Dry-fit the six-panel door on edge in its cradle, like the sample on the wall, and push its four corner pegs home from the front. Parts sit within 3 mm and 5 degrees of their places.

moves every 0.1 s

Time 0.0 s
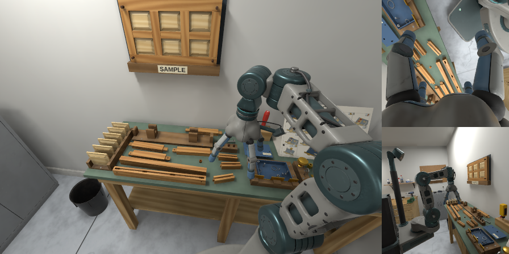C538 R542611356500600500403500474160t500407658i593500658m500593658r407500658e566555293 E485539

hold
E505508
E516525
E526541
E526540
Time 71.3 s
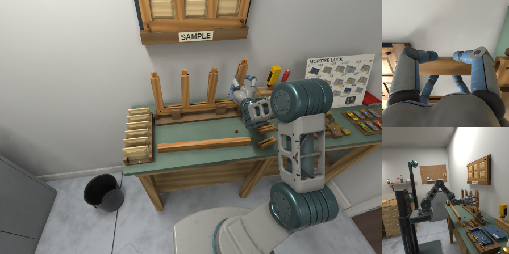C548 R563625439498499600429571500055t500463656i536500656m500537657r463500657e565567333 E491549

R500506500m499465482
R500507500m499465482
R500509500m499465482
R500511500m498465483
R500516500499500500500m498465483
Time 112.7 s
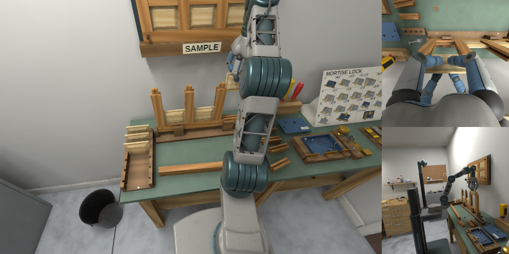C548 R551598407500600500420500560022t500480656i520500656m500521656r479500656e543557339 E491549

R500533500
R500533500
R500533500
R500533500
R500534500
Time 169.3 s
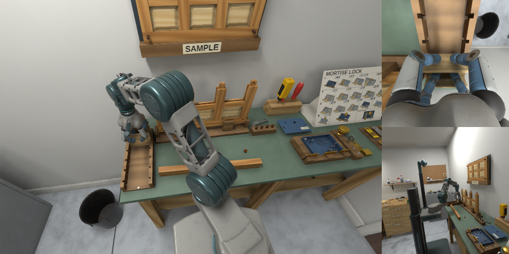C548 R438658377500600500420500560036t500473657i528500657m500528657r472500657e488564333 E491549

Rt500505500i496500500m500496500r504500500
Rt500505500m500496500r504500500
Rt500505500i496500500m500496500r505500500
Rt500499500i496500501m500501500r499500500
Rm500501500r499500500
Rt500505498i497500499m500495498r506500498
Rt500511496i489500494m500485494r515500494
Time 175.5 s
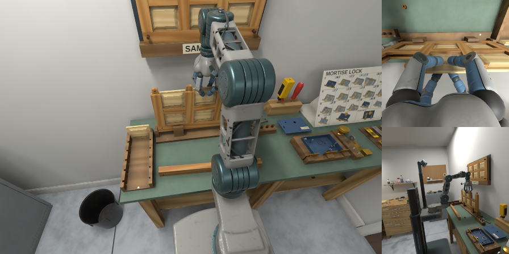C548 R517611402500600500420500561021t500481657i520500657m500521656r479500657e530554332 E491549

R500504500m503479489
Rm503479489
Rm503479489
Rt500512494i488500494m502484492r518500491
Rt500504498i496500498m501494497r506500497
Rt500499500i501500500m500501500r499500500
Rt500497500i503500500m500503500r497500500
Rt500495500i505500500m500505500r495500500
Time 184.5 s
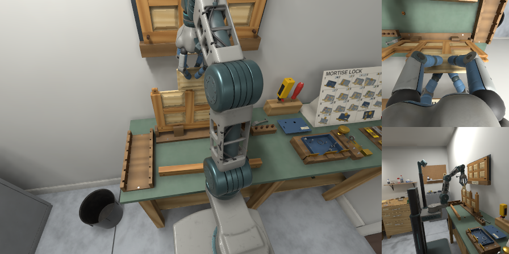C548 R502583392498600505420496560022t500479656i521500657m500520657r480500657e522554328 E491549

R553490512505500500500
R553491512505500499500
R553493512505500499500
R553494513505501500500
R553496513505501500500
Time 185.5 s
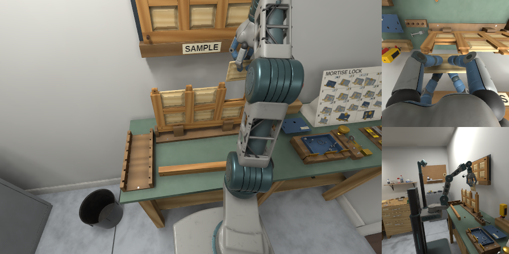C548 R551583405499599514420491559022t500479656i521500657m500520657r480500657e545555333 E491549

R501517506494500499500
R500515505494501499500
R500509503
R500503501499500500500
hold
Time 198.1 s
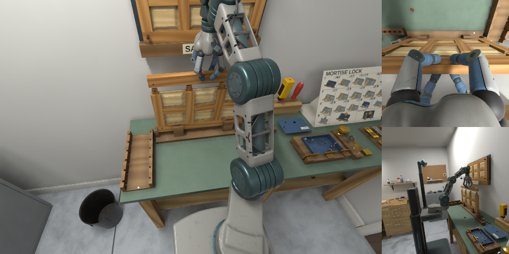C548 R517592402500600500420500560035t500473656i527500656m500527657r473500657e538560342 E491549

Ri468500481m499466480
Rm499466480
R500499500m499466480
Rm499466480
R500499500m498466480
Rm498466480
R500501500m498466480
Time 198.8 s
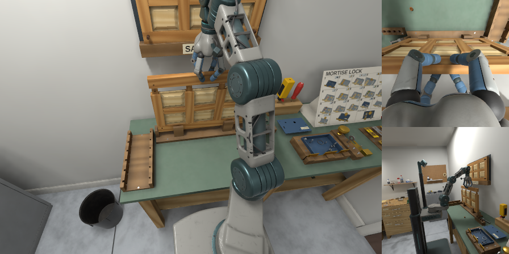C548 R517592402500600500420500560035t500473656i527500656m500527657r473500657e538560342 E491549

R499504500m498466480
R500505500m498466480
R500506500m498466480
R500509500m498466480
R500511499m498466480
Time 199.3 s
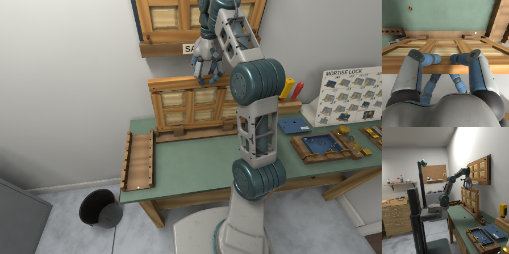C548 R516597403500600500420500560035t500473656i527500656m500527657r473500657e539560340 E491549

R500512499m498466480
R500511500m498466480
R501507500m498466480
Rm498466480
R500501500t500522490m498466480
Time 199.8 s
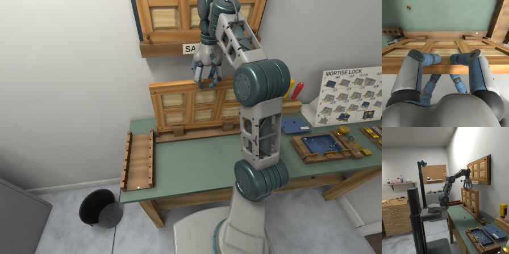C548 R517601403500600501420500560035t500473656i528500656m500527656r473500657e541559338 E491549

R500501501499500500500m498466480
R500501500m498466480
Rm498466480
R500502500t500516493i476500487m498475487r526500486
Rt500505498i493500497m499492497r508500497
Rt500499500i501500500m500501500r499500500
Rt500497500i503500500m500503500r497500500
Rt500495500i505500500m500506500r494500500
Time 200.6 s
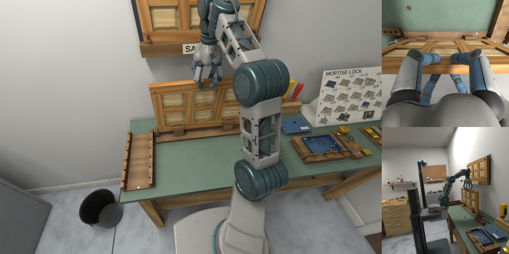C548 R516600403500600500420500560038t500471657i530500657m500528657r472500657e541559339 E491549

Rt500494500i506500500m500507500r493500500
Rt500494500i507500500m500507500r493500500
Rt500497501i504500501m500503501r497500501
R500497500i500500501
R500486500
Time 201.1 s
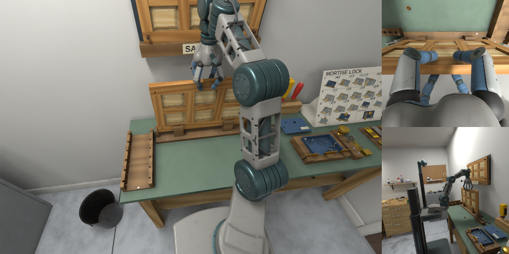C548 R516601403500600500420500560053t500464658i537500657m500536657r464500658e541559339 E491549

R501477500t500507500i494500500m500493500r507500500
R505478500500503500500t500513500i488500500m500487500r513500500
R512483501500506500500t500513500i488500500m500487500r513500500
R527487502501511500500t500506500i488500500m500492500r506500500
R541490501502514500500t500505500i495500500m500494500r506500500
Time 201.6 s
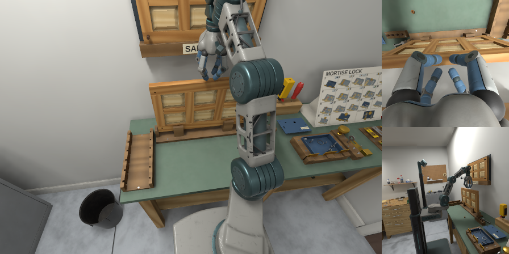C548 R522590403500600501426499567028t500477658i524500658m500524658r476500658e541560342 E491549

R550492500502516500500t500502499i498500499m500497499r503500499
R552494498502517500500t500509496i491500495m500488495r513500494
R551496495501518500500t500502499i498500499m500498499r503500499
R550498492499518500500t500506498i490500496m500491496r510500496
R547501489497518500500t500509496i485500493m500486493r514500493
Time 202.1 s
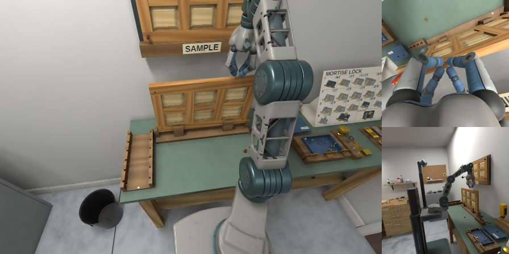C548 R547588402500600503448497585015t500482656i518500655m500516655r484500655e553557336 E491549

R542504488497518500500t500512494i482500490m500482490r518500490
R539508486498519500500t500494503i508500504m500508504r492500504
R539512485500519500500i510500505r490500505
R538518487500518499500
R536522490500518499500
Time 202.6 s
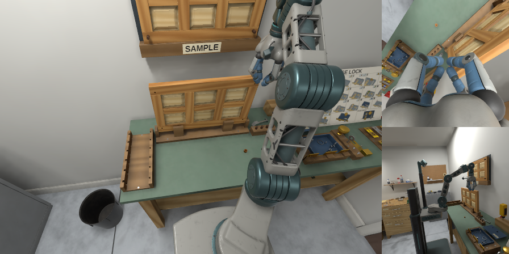C548 R571593394500600500484500599018t500481657i518500656m500518657r482500657e562555328 E491549

R535528495500518500500
R535532498500518500500
R535537502500518500500e516503499
R533539506500518500500e517504504
R531541509500517500500
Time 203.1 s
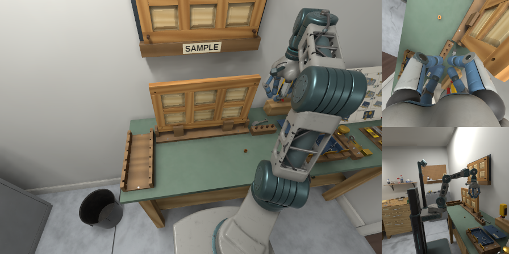C548 R588609393500600500514500599021t500480657i520500657m500520657r481500658e570556325 E491549

R529543511501516500500
R527544512501515500500
R525545511501514499500
R523546512501514499500
R520547511500513500500
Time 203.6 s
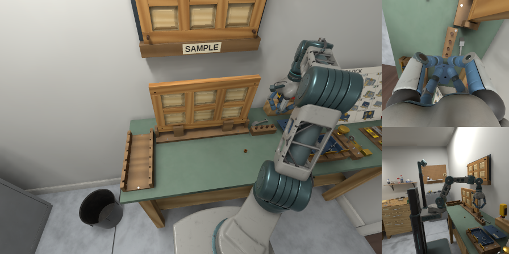C548 R603634399500600500542500591021t500480657i520500657m500520657r480500658e577561334 E491549

R516548510500512500500
R511547508501510499500
R506538505501508499500
R503527502501505499500
R501513501501502500500
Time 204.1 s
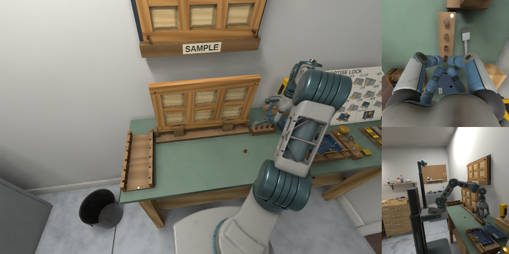C548 R610658403500600500559500580021t500480657i520500657m500520657r480500658e582567342 E491549

hold
R500500500
hold
R499502501
R499508501
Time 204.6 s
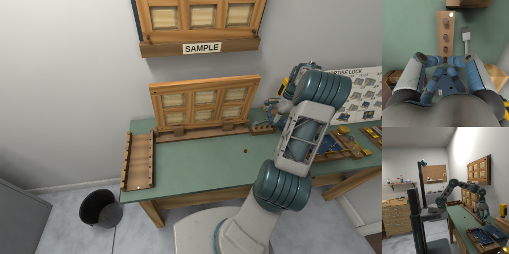C548 R610659403500600500560500580021t500480657i520500657m500520657r480500658e582568342 E491549

R499515501
R500517501
R500515501500500499500
R500509500
hold
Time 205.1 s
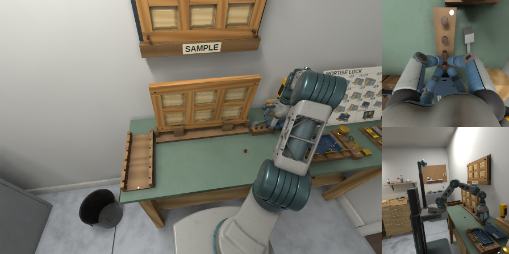C548 R610667403500600500560500580021t500480657i520500657m500520657r481500658e583570344 E491549

hold
Rt500505500i496500500m500495500r505500500
hold
Rt500505500i496500500m500495500r505500500
Rt500505500i496500500m500495500r505500500
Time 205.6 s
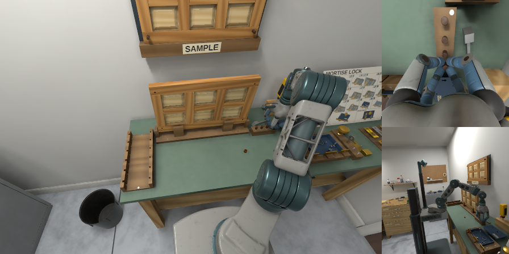C548 R610667403500600500560500580012t500485658i516500657m500515657r485500658e583570344 E491549

Rt500505500i496500500m500495500r505500500
Rt500501500i496500500m500499500r503500500
Rt500502498i498500499m500497498r503500498
Rt500508495i490500494m500488493r512500493
Rt500514492i482500489m500480488r520500488
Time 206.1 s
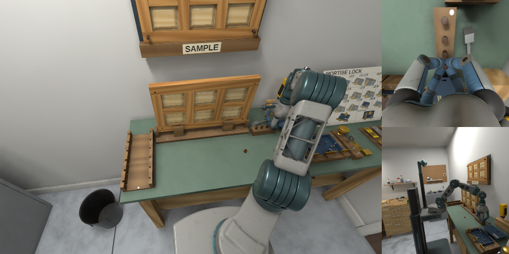C548 R610667403500600500560500580007t500487657i514500657m500513657r487500658e583570344 E491549

Rt500516492i479500487m500477486r523500486
R499497500t500515492
R499488500
R500479500
R500476500
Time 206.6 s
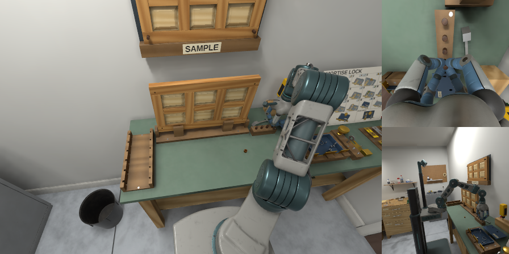C548 R610660403501600500560500580006t500488657i513500657m500513657r488500657e582568343 E491549

R500479500
R500488500
R500496500
hold
hold
B499500500
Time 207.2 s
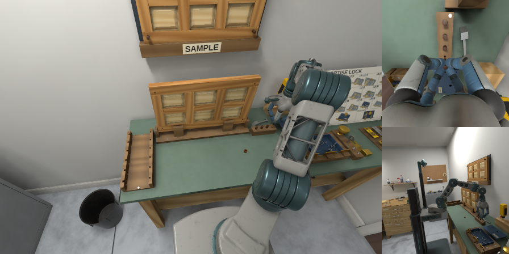C548 R610656403500600500560500580006t500488657i513500657m500513657r488500657e581567342 E491549

B489500500
B474500499
B461500497
B455500496
B457500497
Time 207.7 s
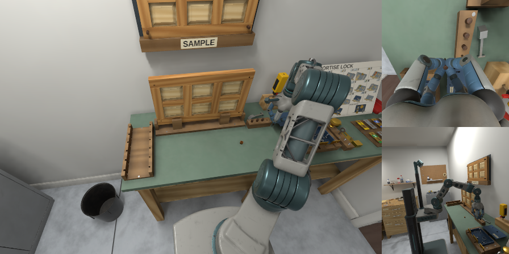C548 R610656403500600500560500580006t500488657i513500657m500513657r488500657e581567342 E491549

B467500497
B483500498
hold
hold
hold
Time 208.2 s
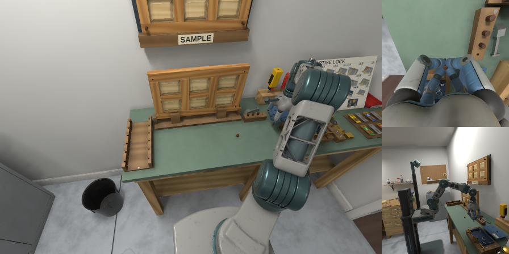C548 R610656403500600500560500580006t500488657i513500657m500513657r488500657e581567341 E491549

hold
hold
R498494502504500501500
R496488505509500501500
R492489509514500502500
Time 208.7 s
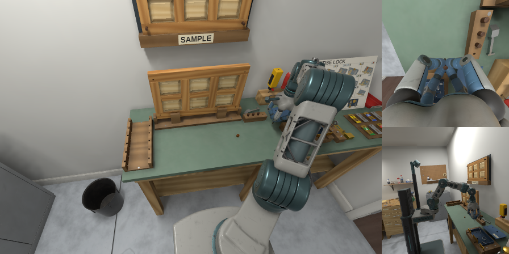C548 R609654405500600506560495580006t500488657i513500657m500513657r488500657e581565339 E491549

R487493514518500503500
R485497516519500504500
R484499516519500504500
R483501515520499503500
R483501513520499503500
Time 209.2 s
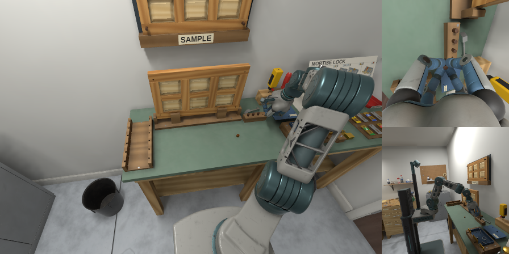C548 R601652414495592539560472575006t500488657i513500656m500513657r488500657e580559329 E491549

R482502510520500503500
R482503508520500504500
R481503506520499504500
R480503503520499503500
R479504501520500503500
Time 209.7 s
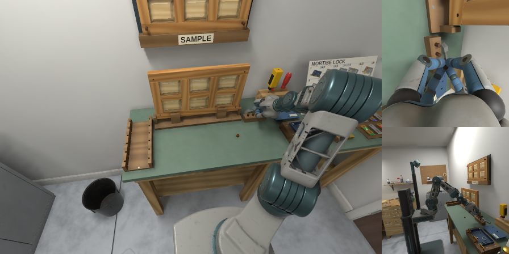C548 R591653419490572569562451561006t500488657i513500656m500513657r488500657e581558325 E491549

R479505499520500503500
R478507496519500503500
R477508494519500503500
R475508493520499503500
R475509492520499503500
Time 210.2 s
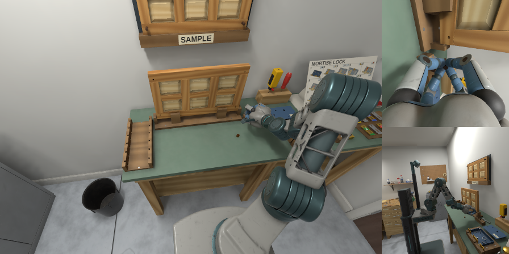C548 R578655417486542590565436540006t500488657i513500656m500513657r488500657e588565332 E491549

R475511491520500503500e521555525
R475511492519500503500
R479511494516500503500
R484508499513499502500
R489504507508499501500e493525497
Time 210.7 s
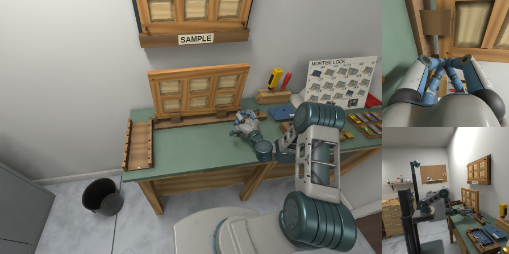C548 R567659415486513598569430519006t500488657i513500656m500513657r488500657e592592338 E491549

R494502512e494507503
R497501510e497500505
R499500504e499498501
Re500498498
hold
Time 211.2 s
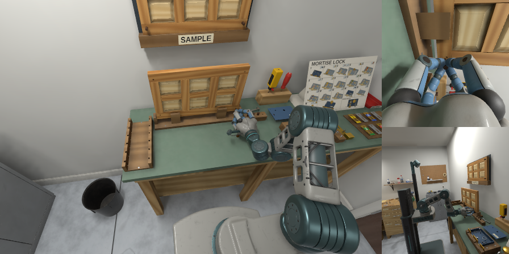C548 R566660418486510598569429517006t500488657i513500656m500513657r488500657e590593339 E491549

hold
R499498501
R499497501
R499498503
R499499505
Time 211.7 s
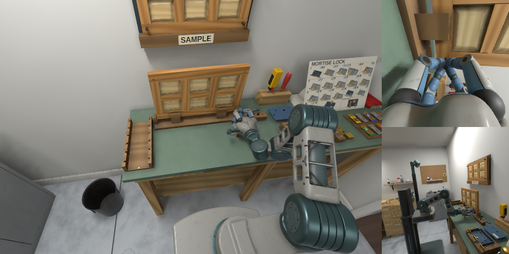C548 R565659419485510598569429517006t500488657i513500656m500513657r488500657e589592340 E491549

R499500507
R498501509
R498501511
R498502513
R498503513
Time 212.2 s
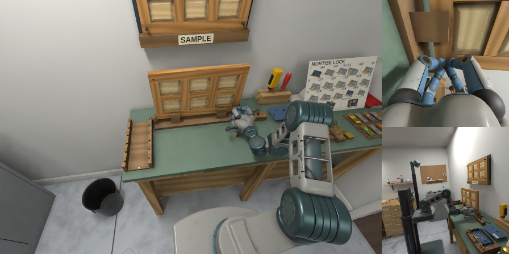C548 R565660424485510598569429518006t500488657i513500656m500513657r488500657e588592344 E491549

R498503512
R499502508t500514493m499478487r523500486
Rt500515492r522500486
hold
R499501503
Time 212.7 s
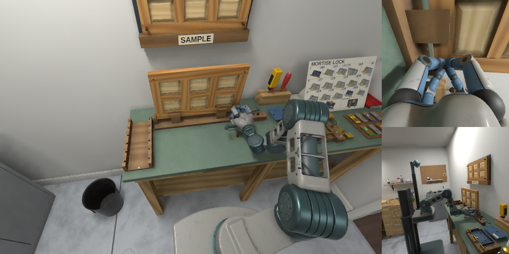C548 R564660427486510598569429517006t500488657i513500656m500512657r488500657e587593346 E491549

hold
Rt500509495i488500493m500486493r514500492
Rt500502499i498500499m500498499r502500499
Rt500498500i502500500m500502500r498500500
Rt500496500i504500500m500504500r496500500
Rt500495499i506500500m500506500r494500499
